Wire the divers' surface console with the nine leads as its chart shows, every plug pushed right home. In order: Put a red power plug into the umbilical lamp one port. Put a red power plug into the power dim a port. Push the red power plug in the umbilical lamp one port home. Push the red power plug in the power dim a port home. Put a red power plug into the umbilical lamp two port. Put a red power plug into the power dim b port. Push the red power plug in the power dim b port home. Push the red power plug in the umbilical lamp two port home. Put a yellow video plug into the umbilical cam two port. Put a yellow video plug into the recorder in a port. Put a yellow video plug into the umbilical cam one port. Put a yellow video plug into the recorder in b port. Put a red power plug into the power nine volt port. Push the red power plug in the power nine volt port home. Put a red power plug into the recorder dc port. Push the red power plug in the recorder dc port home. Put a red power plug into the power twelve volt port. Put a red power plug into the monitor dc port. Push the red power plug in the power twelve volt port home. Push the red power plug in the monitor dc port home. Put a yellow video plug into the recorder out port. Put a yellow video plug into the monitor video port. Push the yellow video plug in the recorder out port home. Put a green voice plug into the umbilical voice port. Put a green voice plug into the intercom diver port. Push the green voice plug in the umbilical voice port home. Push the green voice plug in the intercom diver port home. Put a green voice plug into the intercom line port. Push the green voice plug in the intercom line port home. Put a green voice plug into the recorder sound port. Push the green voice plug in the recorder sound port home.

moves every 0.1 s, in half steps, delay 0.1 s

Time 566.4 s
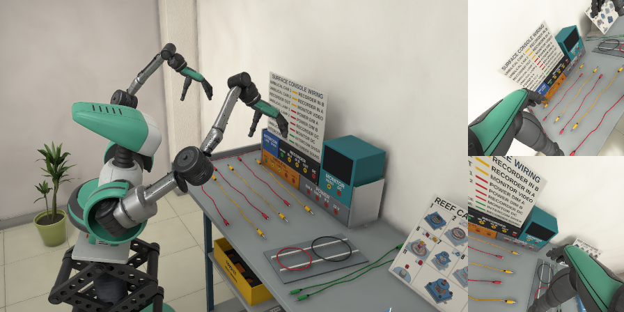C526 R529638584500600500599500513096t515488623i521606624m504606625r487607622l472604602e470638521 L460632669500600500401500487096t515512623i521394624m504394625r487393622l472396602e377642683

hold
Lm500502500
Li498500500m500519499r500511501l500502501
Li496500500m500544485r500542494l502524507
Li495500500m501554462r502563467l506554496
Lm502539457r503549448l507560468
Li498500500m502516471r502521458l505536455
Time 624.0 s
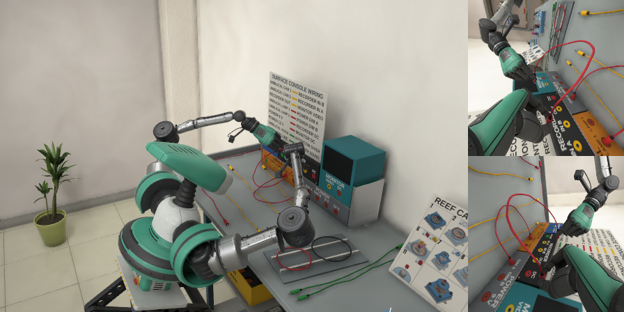C526 R568685612564567537450500586002t514535624i516558627m507545563r490543556l478542551e545676495 L547685651565568533455500589001t513464624i516441626m507455562r489457556l478458551e426670657

R498574501501500498500 L498576501
R499590502e512530482 L500592500
R501598504501500498500e511528488 L504598501500502500500t503490498
R506594507501500498500e509530495 L510594506e500520508
R517592510501500498500e511534503 L518592512e515524510
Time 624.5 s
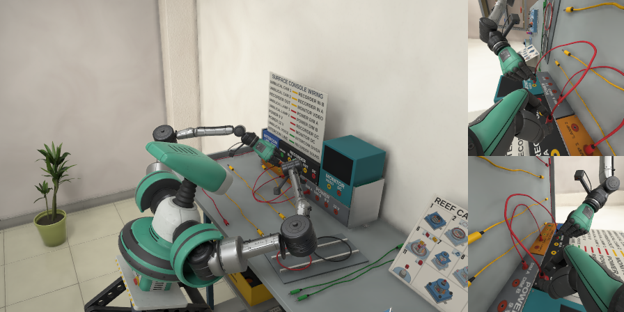C526 R568706613565566538450500586002t514535624i516558627m507545563r490543556l478542551e548683492 L548708652565568533455500589001t513464624i516441626m507455562r489457556l478458551e425678660

R525580514501500498500 L527580513t502489497i502512496
R527572515 L529574515t502490497i502511496
R530554517501500498500 L532556516500502500500
R532532516 L532532516
R527514515 L527512515
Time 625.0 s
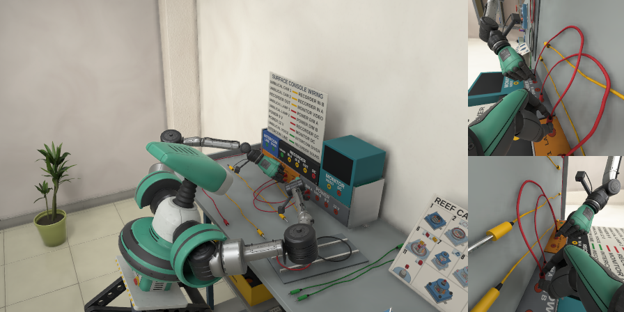C526 R575725617566564539450500587002t514535624i516558627m507545563r490543556l478542551e550691496 L555727656565568532456500590001t514465625i516442626m507455562r489457556l478458551e433683662

R515502508 L517500508
hold
L499498498
hold
hold
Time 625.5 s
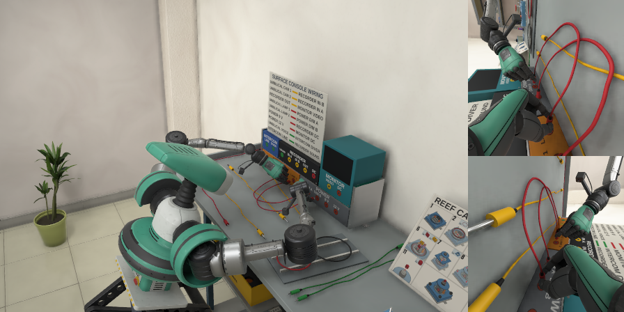C526 R578726619566564539450500587002t514535624i516558627m507545563r490543556l478542551e550692497 L558728657565568532456500590001t514465625i517442626m507455562r489457556l478458551e435683662

hold
R505502503 L502500501501496496500
R509504504499502498500 L507502504500492494500
R510506506 L510504506503492495500
R508504506501504498500 L509502504503492495500
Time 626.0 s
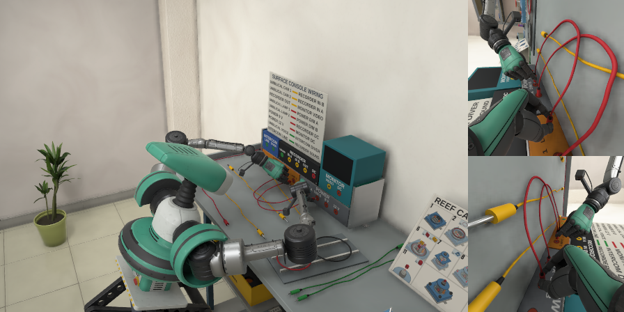C526 R579727619567564538451500587002t514535624i516558627m507545563r490543556l478542551e550692498 L559728658566566536452500588001t514465625i517442626m507455562r489457556l478458551e435683662

R505502503 L505500503
hold
hold
hold
R500500500500498500500 L501500498501498502500
R501500502498496501500 L503500497501496502500
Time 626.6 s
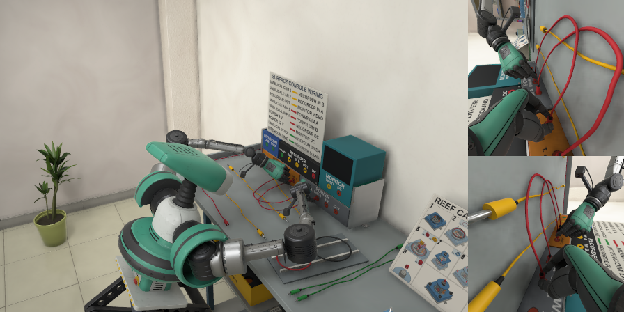C526 R580727620568563538452500588002t514535624i516558627m507545563r490543556l478542551e550693498 L560728659566565538450501587001t514465625i517442626m507455562r489457556l478458551e436682661

R505498503 L506498500
R507498504 L509498504
R507500502 L508500506
R507500502i502488496 L505498505
R509500502t500513496i502486495 L505500505t502487496i501512496
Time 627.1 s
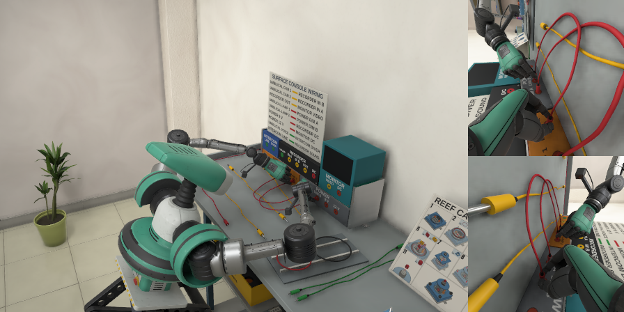C526 R581727621567563538450501587002t514535624i516558627m507545563r490543556l478542551e550693500 L562728659565565539449500586001t514465625i517442626m507455562r489457556l478458551e438681661

R509500502t500514495i502484494e499494502 L508500506t502485495i501514495
R511500501t501517494i502483493 L508500506t502484494i502515494
R511500503t501518494i503482493 L508500508t502482494i503517494
Rt502521492i504481492 Lt502480493i503519493
Li503520492
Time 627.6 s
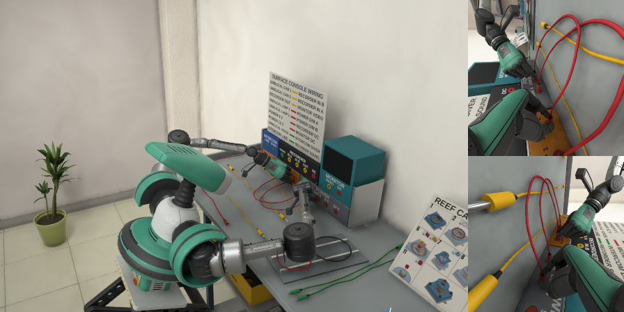C526 R582727621567563538450501587001t514535624i517557626m507545563r490543556l478542551e550692500 L562728659565565539449500586001t515464624i516442626m507455562r489457556l478458551e438682661

Ri501481492
Rt501519493 Lt501481493
hold
Rt503513496i501486495 Lt500486495i502514495
Rt501504499i501496499 L505502505t500496499i501504499
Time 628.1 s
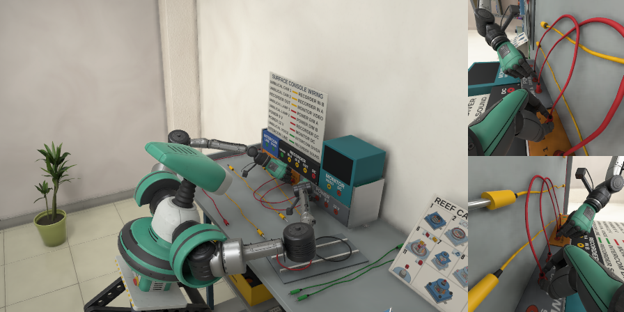C526 R582727620567563538450501587001t513535624i517557626m507545563r490543556l478542551e550692500 L562728659565565539449500586001t515464624i516442626m507455562r489457556l478458551e438682661

R504502501t501500500i502501500 L503500503t500501500i500499500
Rt500499500i501501500 L502500501t500501500i500499500
R502500499t500498500i501501500 L500502500t500502500i500499500
Rt500498500i500502500 L499500496t500502500i500498500
R497496497501500502500t500494500i499507499m500499502r500499502l500499501 L497498497499500502500t500506499i499494499m500500502r500501502l500501501
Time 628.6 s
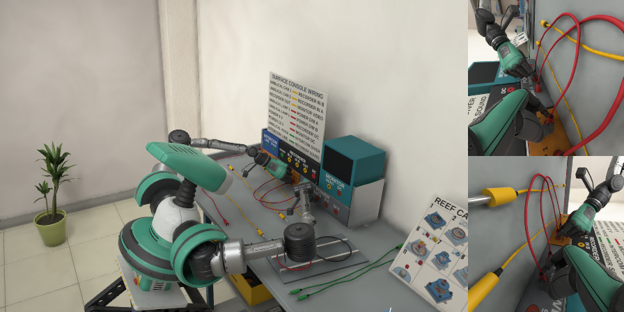C526 R583727621567563538450501587004t513533624i519560627m507545563r490543556l478542551e550692500 L563728660565565539449500586004t515467625i516440626m507455562r489457556l478458551e438681661

R490496494498502507500t501496500i497506499m500499506r500498503l500499503 L490500494497502505500i499495499m500501505r500502503l500502504
R487498489493504512500i497503499r500497504l500499503 L485502492496506507500t500503500i499497500m500503506r501503504l501503504
R485502492493504512500t502500500m500500506r500499506l501499506 L485502490496508507500m500501504r500501506l501501505
R490506493494504510500i499499500m500500506r500500504l501499504 L487502491496506507500i500501500
R495506495m500500502r500500502l500500503 L492500494m500500502r500500504l500500503
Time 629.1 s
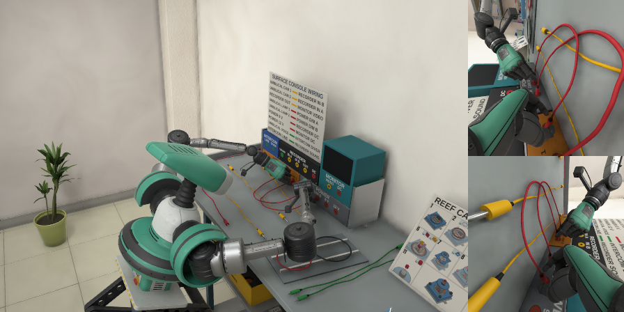C526 R580728619563570534452500588011t515529624i516565625m507544570r490541562l478540556e550692499 L560729657563570534452500588011t515471624i515434626m507457568r490460562l478461556e437682661

Rm500500502r500500502l500500502
Ri499500500m500500502 Lm499500502r500500502l500500502
Rr500500502 Lm499500502l501500501
Lm500500502r500500501
R499498502 L499502502m500500502
Rt500503500i500496500r500500501 L499504502t500497500i500504500m500499503
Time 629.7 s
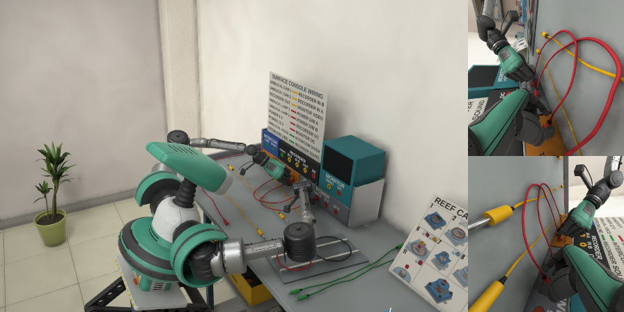C526 R579728618562571533453500588010t515529624i515565626m507544574r490541565l478540559e550692499 L559729657562571534453500588010t515471624i515435626m506457572r490460566l479461559e437682661

Rt500505500i501495500 L499502502t500495500i501505500
R498498501i501494500 Lt500495500i501506500
Rt500504500i501494500 Lt500495500i501506500
Rt500504500i501495500 Lt500496500i500506500
Rt500504500i501494500 Lt500495500i501506500
